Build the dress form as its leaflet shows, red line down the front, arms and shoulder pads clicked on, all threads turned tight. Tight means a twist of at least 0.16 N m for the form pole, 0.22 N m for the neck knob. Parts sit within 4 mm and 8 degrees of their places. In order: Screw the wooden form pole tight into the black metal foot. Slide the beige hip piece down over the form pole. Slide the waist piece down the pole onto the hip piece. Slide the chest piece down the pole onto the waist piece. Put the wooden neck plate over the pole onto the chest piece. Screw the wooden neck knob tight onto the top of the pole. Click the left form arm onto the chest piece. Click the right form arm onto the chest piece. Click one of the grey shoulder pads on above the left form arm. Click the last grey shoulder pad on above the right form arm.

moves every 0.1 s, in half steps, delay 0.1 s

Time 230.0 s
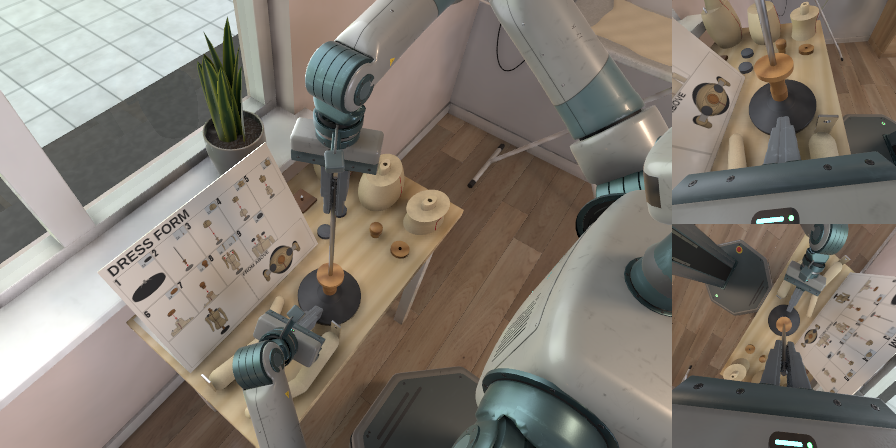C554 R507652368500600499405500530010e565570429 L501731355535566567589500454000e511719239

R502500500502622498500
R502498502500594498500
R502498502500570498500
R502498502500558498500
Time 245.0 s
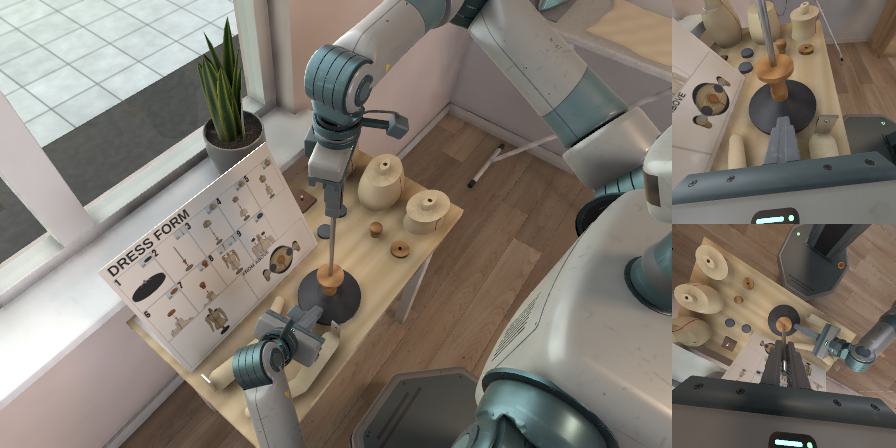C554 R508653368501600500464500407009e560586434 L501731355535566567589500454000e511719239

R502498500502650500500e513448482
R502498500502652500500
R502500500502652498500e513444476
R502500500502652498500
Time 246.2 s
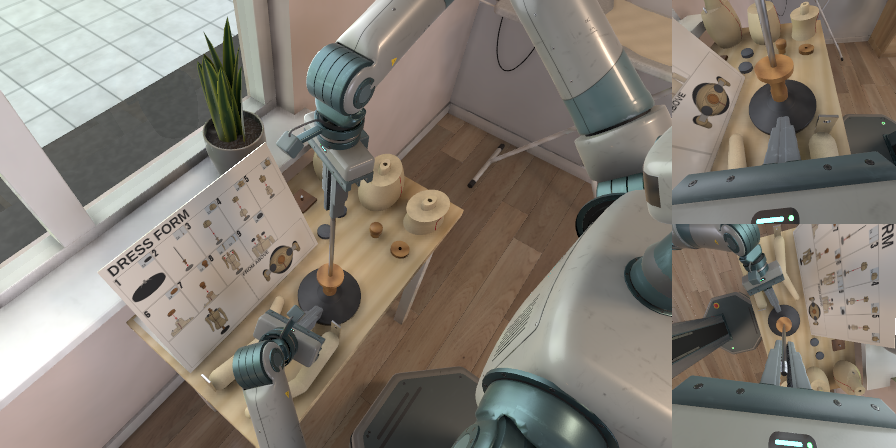C554 R507653368499600499453500588010e567562424 L501731355535566567589500454000e511719239

R502498500500552496500
R502498500500550496500
R502498500500550496500
R502498500500550496500
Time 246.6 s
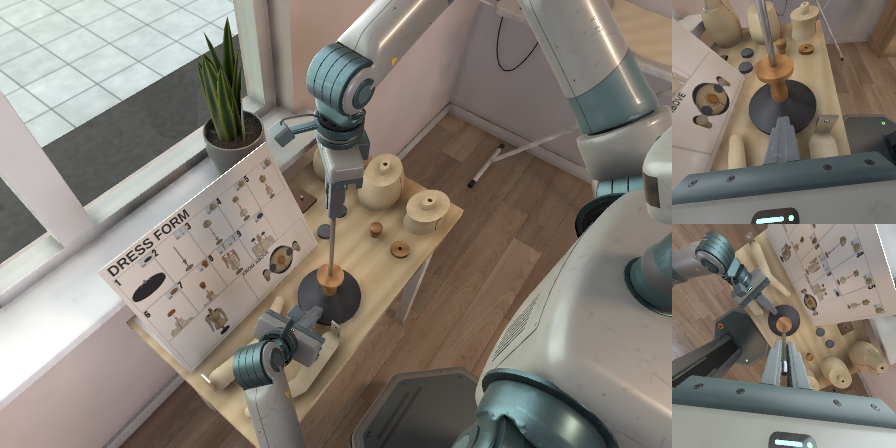C554 R507653368499600500481500598010e568558422 L501731355535566567589500454000e511719240

R502498500500550496500
R502498500500550496500
R502498500500550496500e499478478
R502498500500552496500
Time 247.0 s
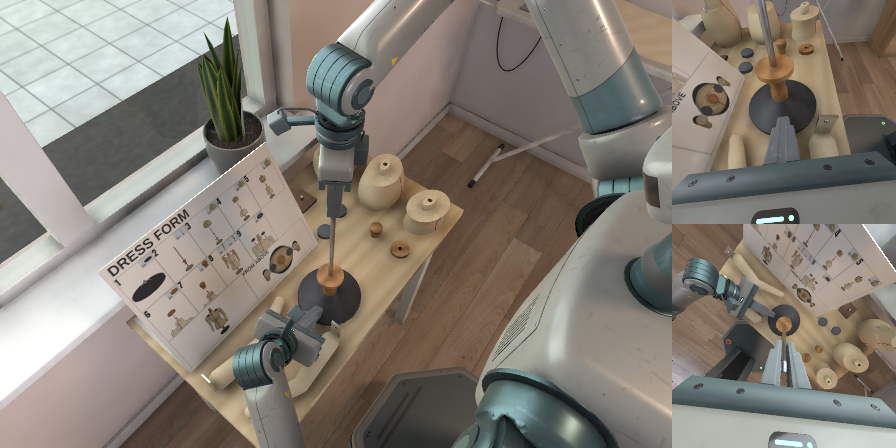C554 R507653368499600500508500600010e568555419 L501731355535566567589500454000e511719240

R502498500500574498500
R502500500500602498500
R502500500500628498500e504450440
R502500500500642498500
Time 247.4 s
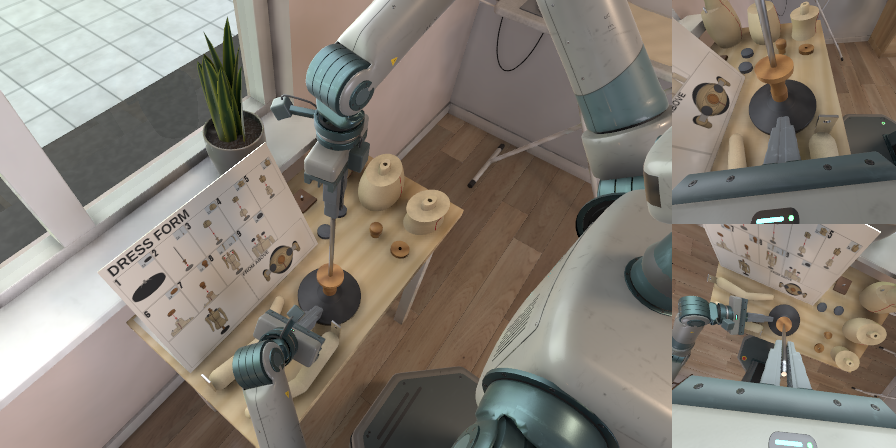C554 R507653368500600500548500588010e569550414 L501731355535566567589500454000e511719239

R502500500500648498500
R502500500500650498500
R502500500500652498500e501446408
R502500500500648498500
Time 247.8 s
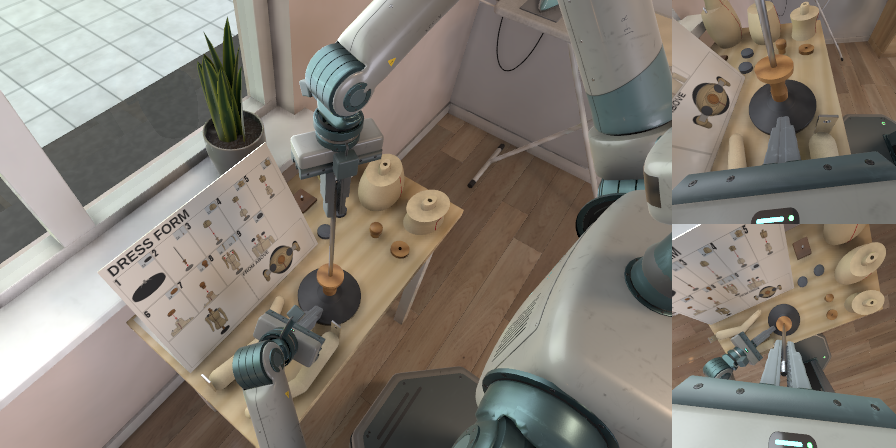C554 R508653368500600500593500537010e571541403 L501731355535566567589500454000e511719240

R500498502500614498500
R502498502502570498500
hold
R502498502
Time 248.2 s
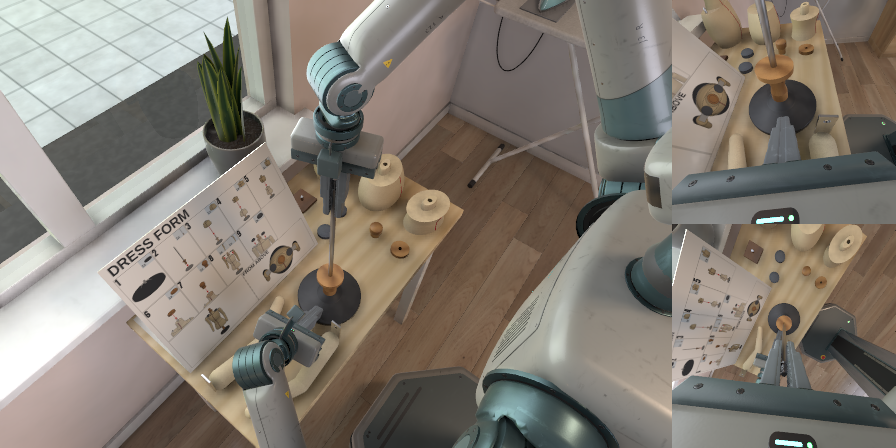C554 R507653368500600499595500469010e572535391 L501731355535566567589500454000e511719240

hold
hold
R502498502502500498514
hold
hold
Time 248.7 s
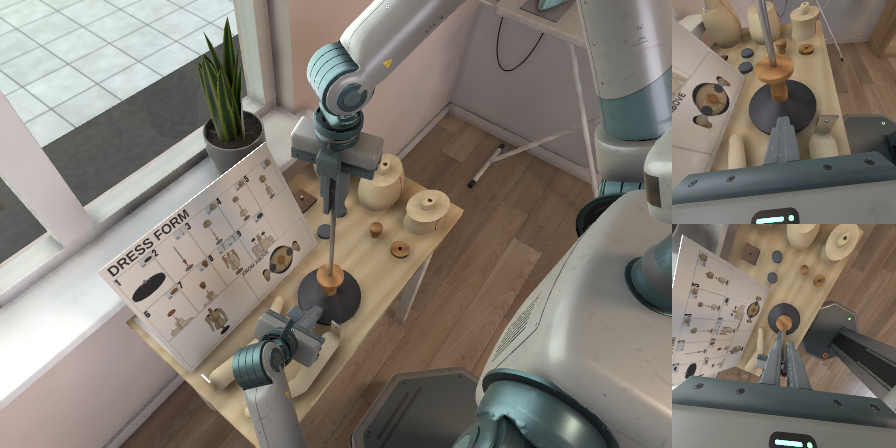C554 R507653368500600499594500467021e572534391 L501731355535566567589500454000e511719239

hold
R502500502500496500500
R504500500500462500500e496524548
R502500500500418500500
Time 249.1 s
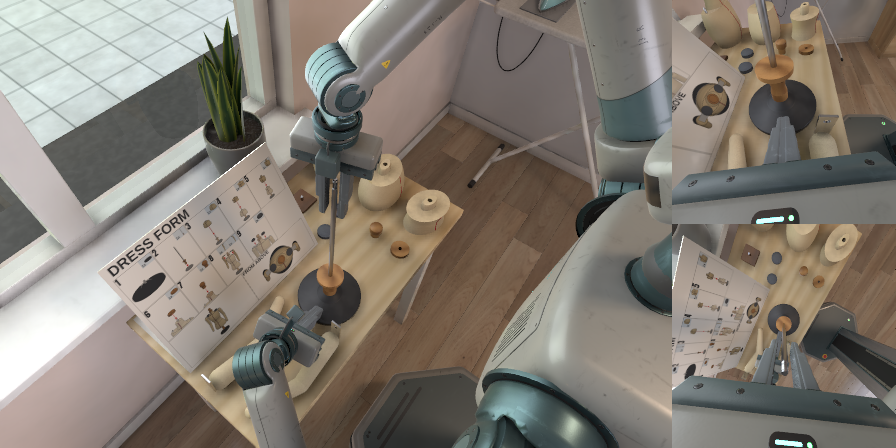C554 R507653368501600500594499467024e571534390 L501731355535566567589500454000e511719239

R502500502498380500500
R502500504498360500500
R502500502498354500500
R502500502500352500500
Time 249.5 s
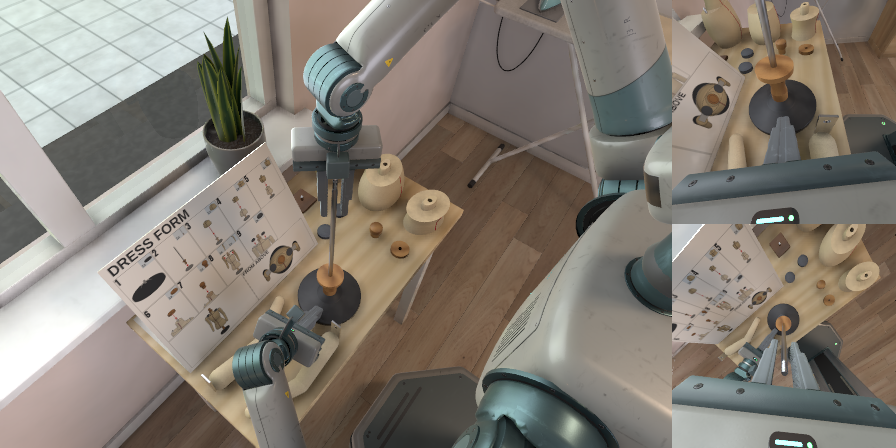C554 R508653368501600500600499509024e570541403 L501731355535566567589500454000e511719239

R500500502500350502500
R500500502498350502500
R500500502498350500500
R502500500498350500500e486566556
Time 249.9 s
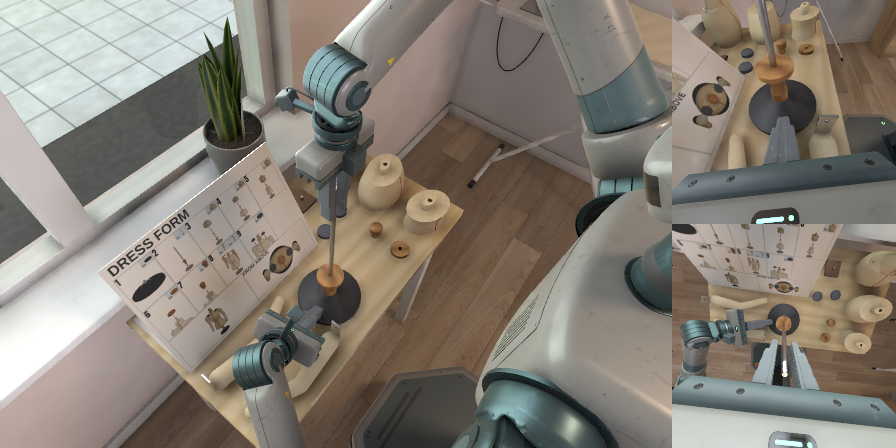C554 R507653368501600500554500584024e569551415 L501731355535566567589500454000e511719239

R502498500498350500500
R502498500498350500500
R502500500498350500500e487560540
R502500502498350500500
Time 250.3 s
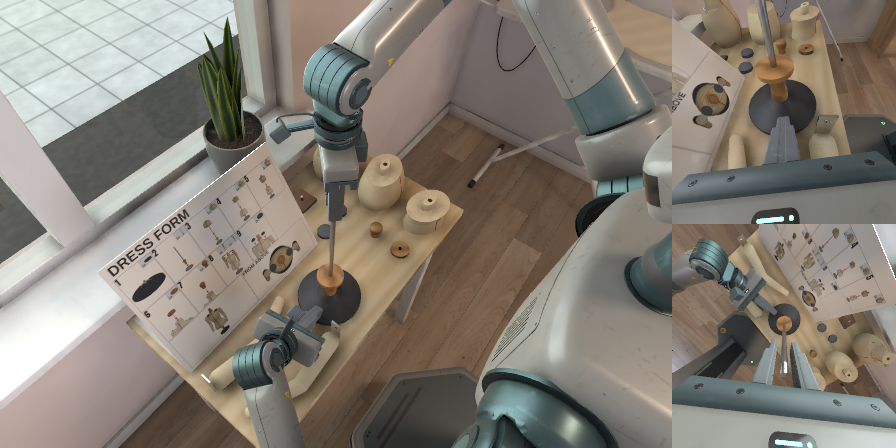C554 R507653368501600500487500599024e567561423 L501731355535566567589500454000e511719239

R502500500498350500500
R502500502498352500500e487556530
R500500500500374500500
R502500500500404500500
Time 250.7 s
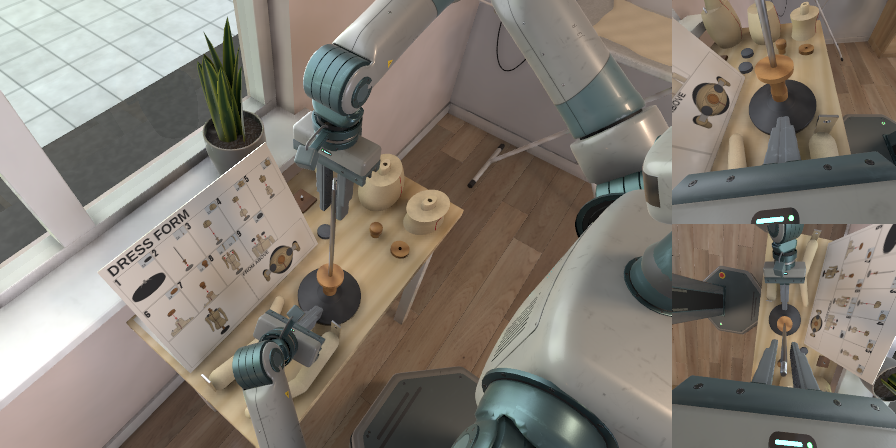C554 R508653368501600500413501550024e564570429 L501731355535566567589500454000e511719239

R502500500500428500500
R502498500500442500500
R502500502500448500500
R500500502500448500500
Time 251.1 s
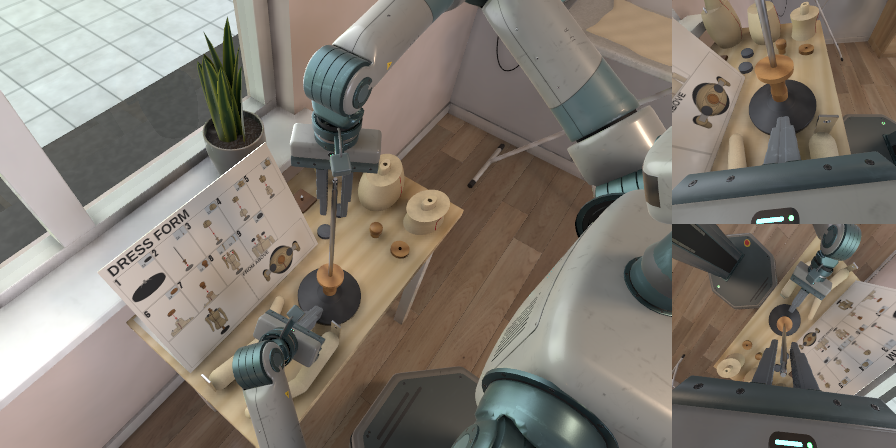C554 R508653368501600500400501504024e563575431 L501731355535566567589500454000e511719239

R502500500498426500500e494526510
R502500500498398500500
R502498500498372500500
R502500500498358500500e488546514
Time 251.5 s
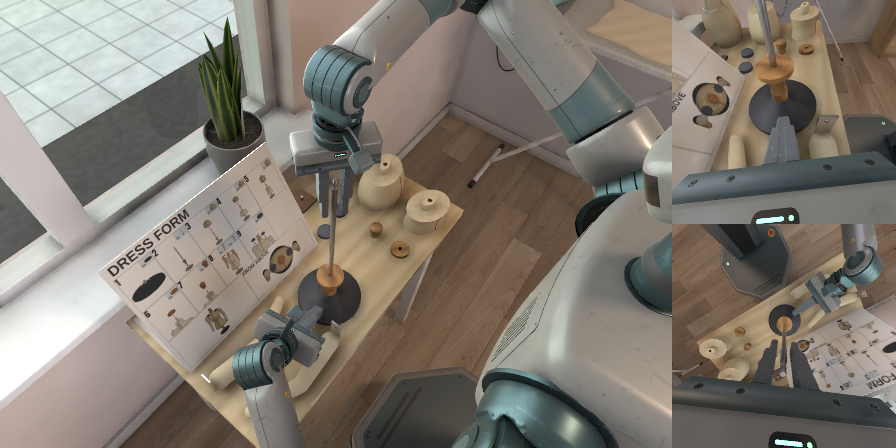C554 R508653368501600500405501468024e562579432 L501731355535566567589500454000e511719239

R502500502498354500500
R502500500500354500500e492530508
R500500500500352502500e492528506
R500500500500352500500
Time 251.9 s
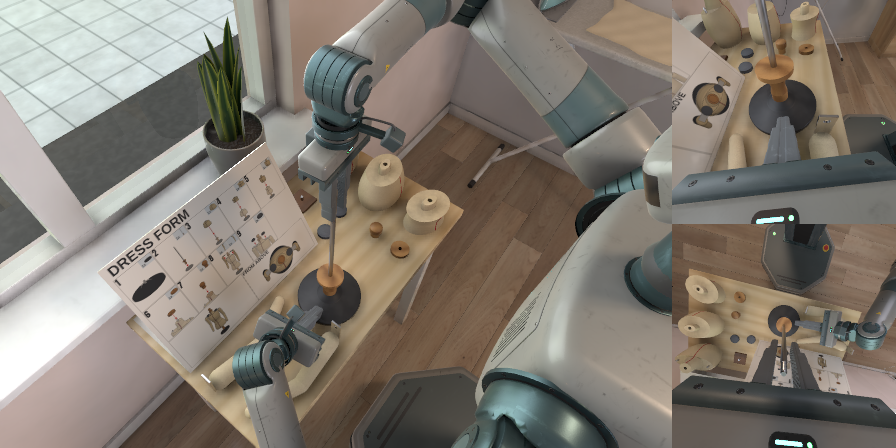C554 R508653368501600500455500411024e560586434 L501731355535566567589500454000e511719239

R502498500500382500500
R502498502500426500500
hold
R502500502500488500477
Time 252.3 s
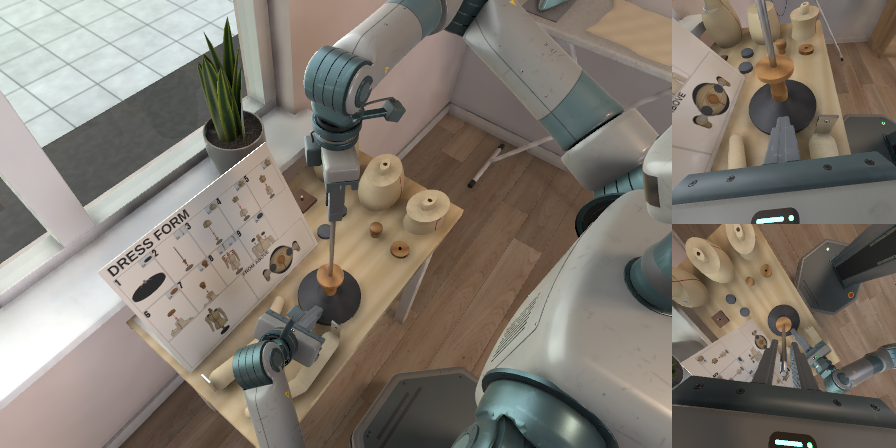C554 R507653368501600500520500402024e559590435 L501731355535566567589500454000e511719239

R502500500
hold
hold
R502500500500502500500
R502500500500534500500e504488498
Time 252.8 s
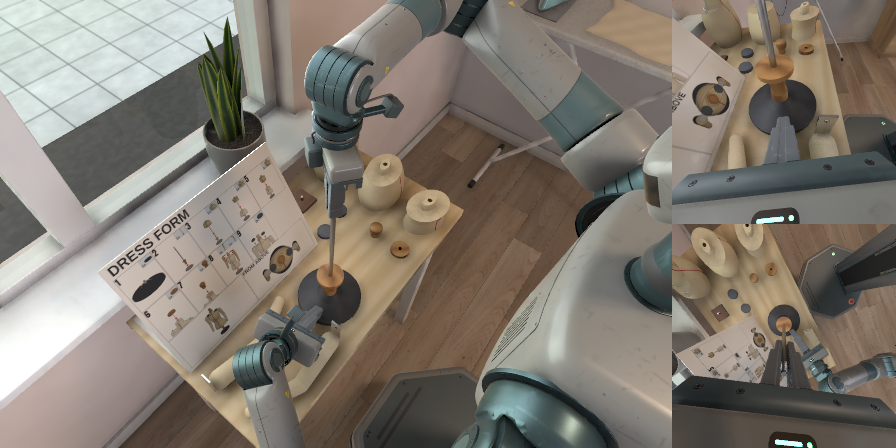C554 R507653368501600500525500403009e559590435 L501731355535566567589500454000e511719239

R502500500500578500500
R502500500500618500500e510462492
R502500500500638500500
R502500500500646500500
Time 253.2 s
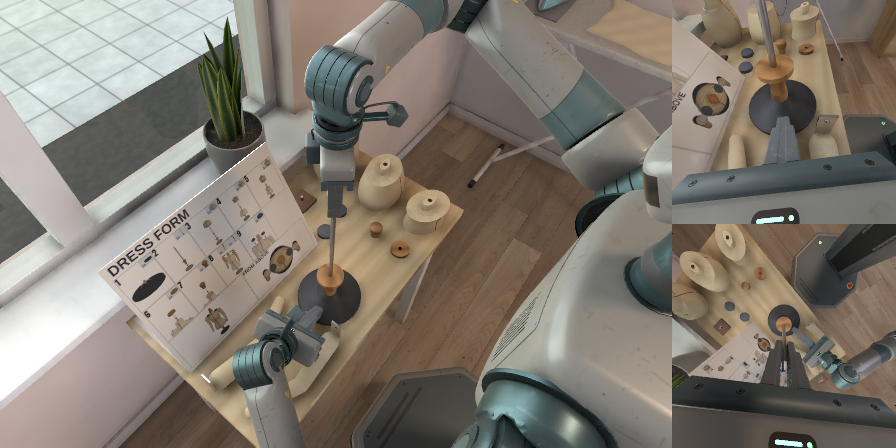C554 R508653368501600500495500400009e560588434 L501731355535566567589500454000e511719239

R502500500502650500500e512454486
R502500500502650500500
R502500500502652500500e513448480
R502500500502650498500
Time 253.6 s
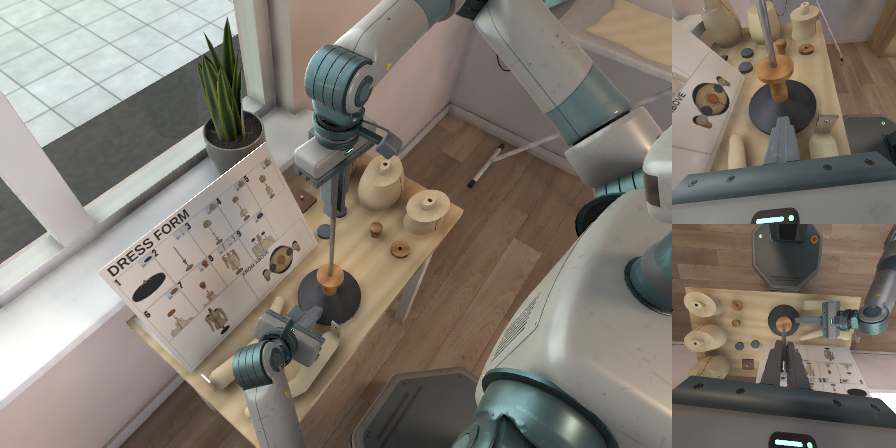C554 R508653368500600500425500434009e562581433 L501731355535566567589500454000e511719239

R502500500502652498500e511444476
R502500500502650498500
R502500500502652498500e511442470
R502500500502650498500
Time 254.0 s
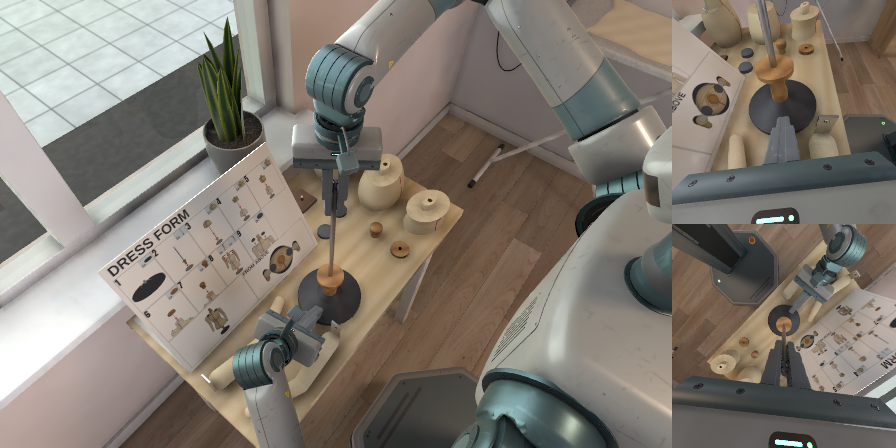C554 R507653368500600499400500499009e564572430 L501731355535566567589500454000e511719239

R502500500502652498500e509442462
R502500500502650498500
R502500500502650496500e507440456
R502500500500630496500
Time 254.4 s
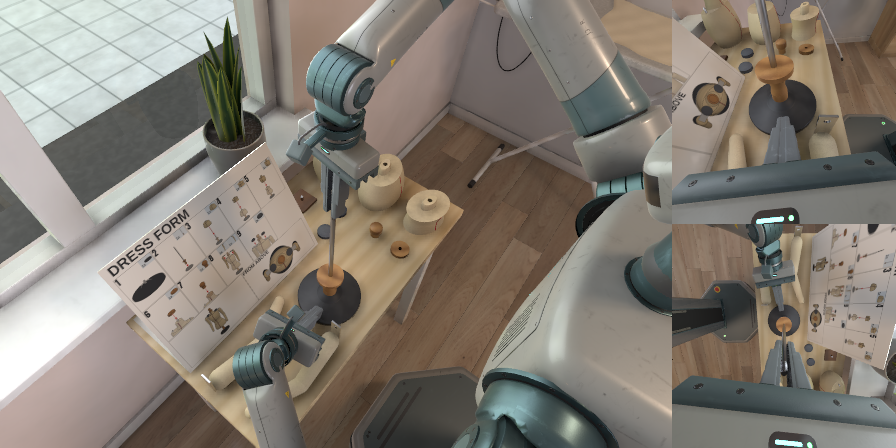C554 R507653368499600499439500579009e567563425 L501731355535566567589500454000e511719239

R502500500500600496500
R502500500500574498500
R502500500500558498500
R502500500500552498500
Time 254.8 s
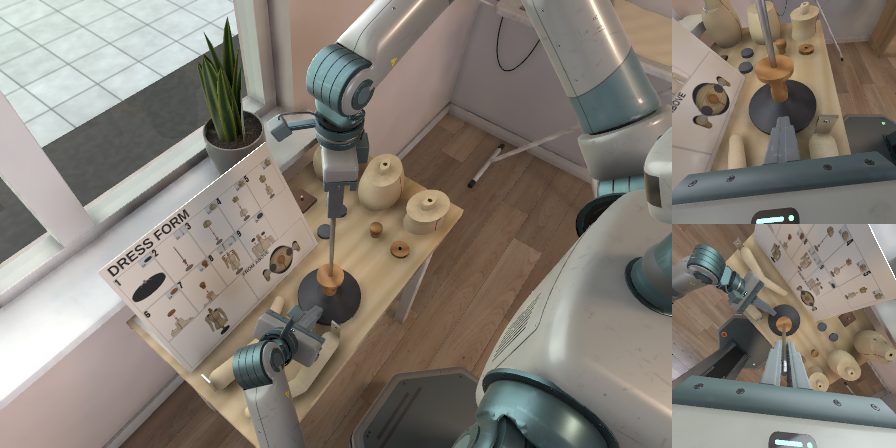C554 R507653368499600500496500600009e568556420 L501731355535566567589500454000e511719239

R502500500500552498500e499480478
R502500500500572498500
R502500500500600498500e504458454
R502500500500626498500
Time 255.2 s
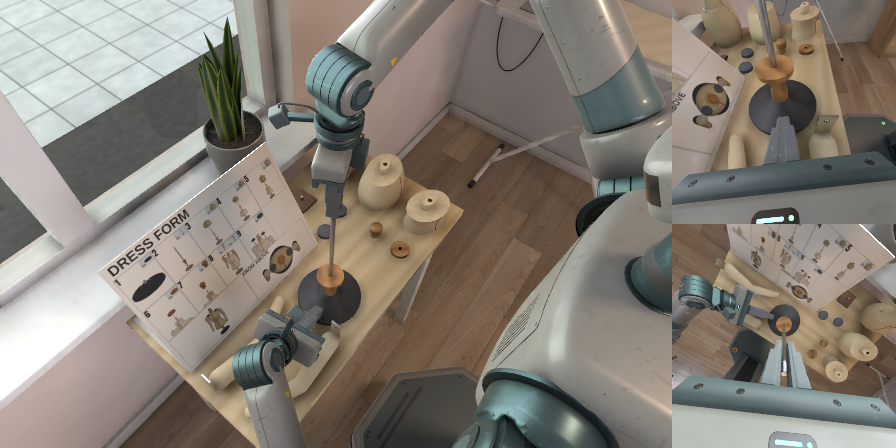C554 R507653368499600500526500597009e569552417 L501731355535566567589500454000e511719239

R502500500500642498500
R502500500500648498500e505444422
R502500500500650498500
R502500500500650498500
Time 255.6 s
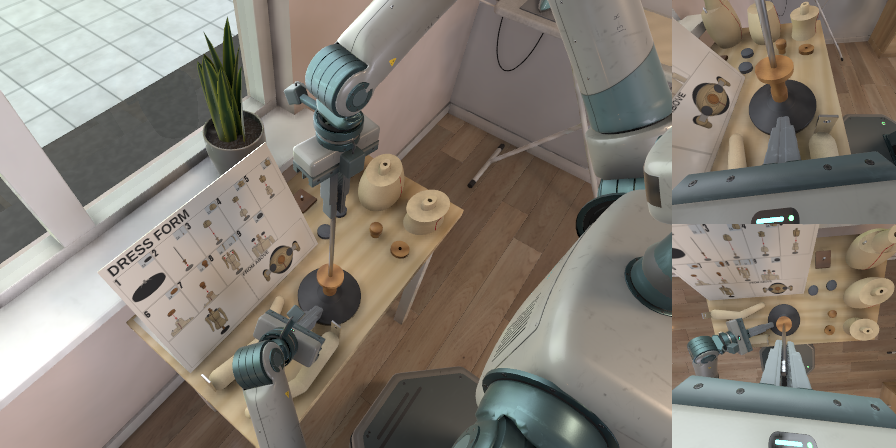C554 R508653368500600500583500556009e570544407 L501731355535566567589500454000e511719239

R502500500500650498500
R502500502502618498500
R502500502502574498500
R502500502502534498500
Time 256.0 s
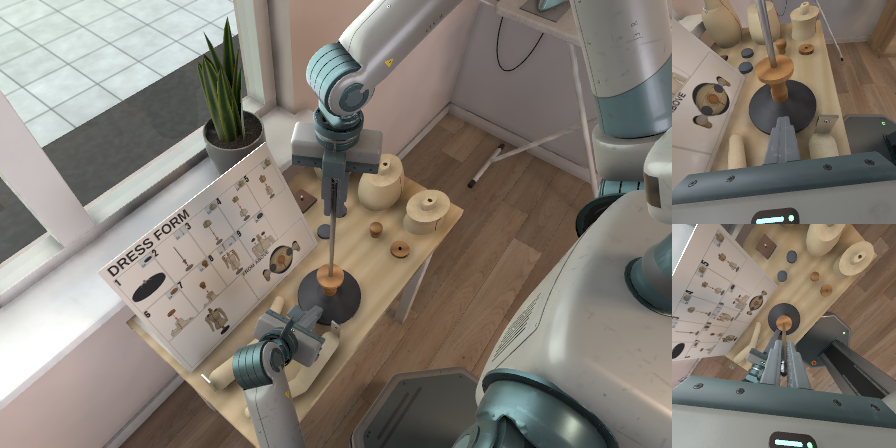C554 R507653368500600499598500481009e571536394 L501731355535566567589500454000e511719240

hold
hold
hold
hold
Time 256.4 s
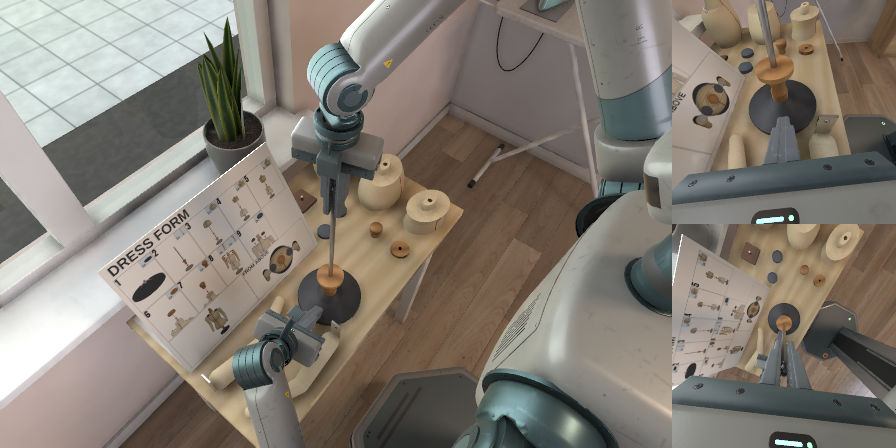C554 R507653368500600499594500467009e572535391 L501731355535566567589500454000e511719240

hold
hold
R502502502
hold
hold
R500502502502500498514
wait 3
R504498500500486500500e497508518
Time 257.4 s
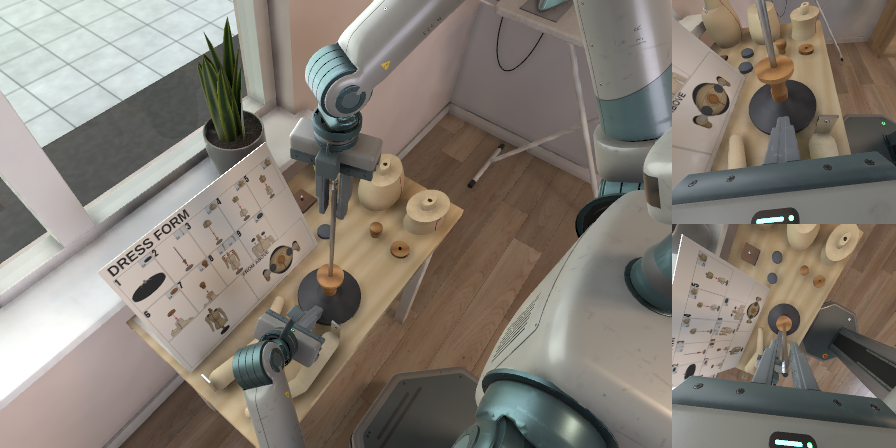C554 R507654368500600500594500467023e571535391 L501731355535566567589500454000e511719240

R504498500500446500500e496528558
R504500502500402500500
R502500504498370500500
R500500504498356500500
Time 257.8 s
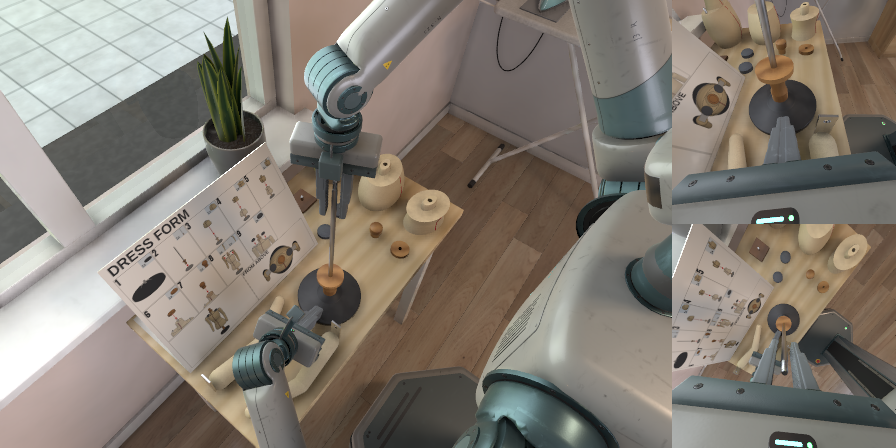C554 R507653367501600500598499480023e571538397 L501731355535566567589500454000e511719240

R500498502498352500500
R500500500498352500500
R502500500498350502500
R502500502498350502500e490564564
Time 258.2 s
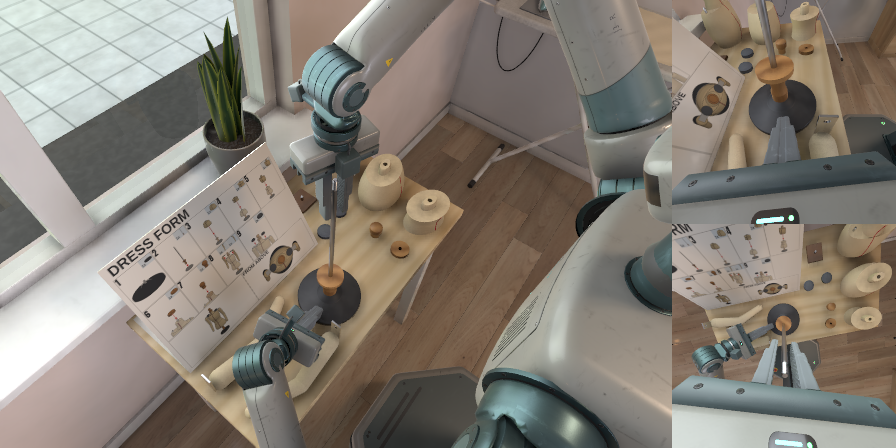C554 R507654368501600500579499562023e569547411 L501731355535566567589500454000e511719239

R502500502498350502500
R502498502500350500500
R502500500500350500500
R500500500500358500500e487558540
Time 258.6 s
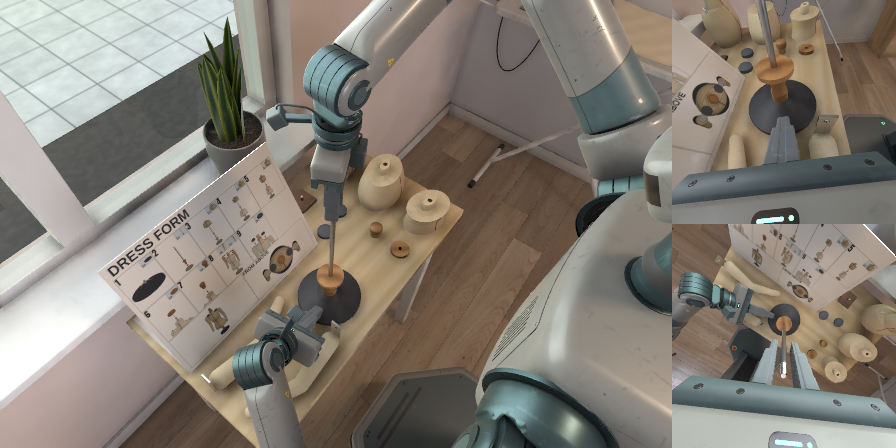C554 R507654368501600500519500598023e567557420 L501731355535566567589500454000e511719239

R500500500498386500500
R502500500498414500500
R502500500498436500500
R502500502500446500500
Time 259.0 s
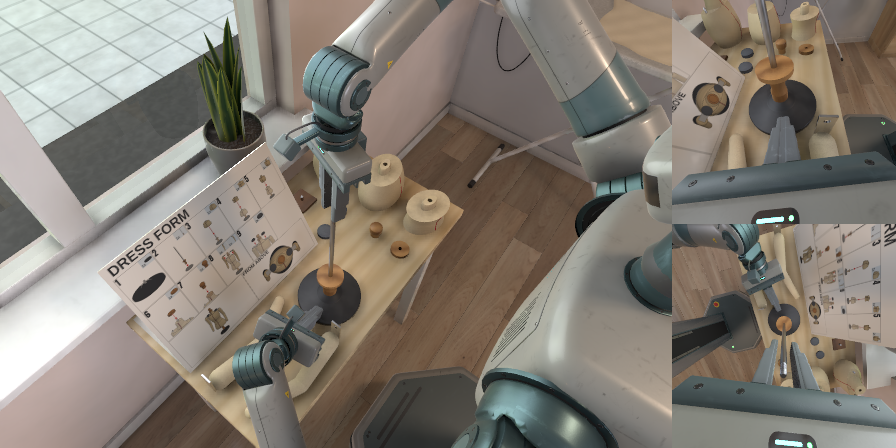C554 R507654368501600500445500583023e565565426 L501731355535566567589500454000e511719239

R502500500500450500500
R502500500500450500500
R502498500500450500500
R502498500498450500500e496516508
